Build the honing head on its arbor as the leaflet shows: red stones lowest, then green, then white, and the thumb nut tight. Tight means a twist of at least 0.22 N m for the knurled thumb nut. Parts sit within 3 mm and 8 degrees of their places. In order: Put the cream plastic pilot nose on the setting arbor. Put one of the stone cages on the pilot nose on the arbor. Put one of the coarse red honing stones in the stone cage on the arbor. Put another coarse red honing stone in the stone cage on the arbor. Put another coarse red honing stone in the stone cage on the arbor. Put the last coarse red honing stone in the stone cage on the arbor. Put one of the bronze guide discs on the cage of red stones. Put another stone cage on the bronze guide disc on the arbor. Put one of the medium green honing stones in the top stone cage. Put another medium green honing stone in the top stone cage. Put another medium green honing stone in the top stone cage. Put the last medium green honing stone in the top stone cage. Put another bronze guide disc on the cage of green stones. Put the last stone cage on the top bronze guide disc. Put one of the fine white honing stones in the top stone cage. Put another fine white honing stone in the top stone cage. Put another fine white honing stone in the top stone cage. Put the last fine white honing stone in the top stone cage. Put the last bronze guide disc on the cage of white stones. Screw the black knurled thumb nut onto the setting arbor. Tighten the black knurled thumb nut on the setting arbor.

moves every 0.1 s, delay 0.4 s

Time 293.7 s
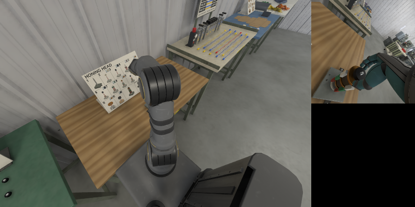C553 R501631381500600500584501554043t512511604i520567605m505567605e504549299

R501499502501467501500
R501499502501470500500
R500499502500475500500
R499499502500484500500
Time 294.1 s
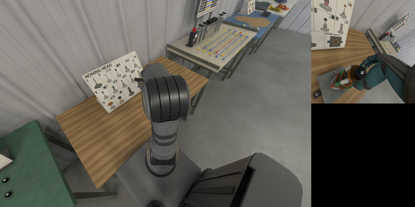C553 R500631381500600499528501596043t512511604i520566605m505567605e506547287

hold
hold
hold
R500501500t500501500i500499500
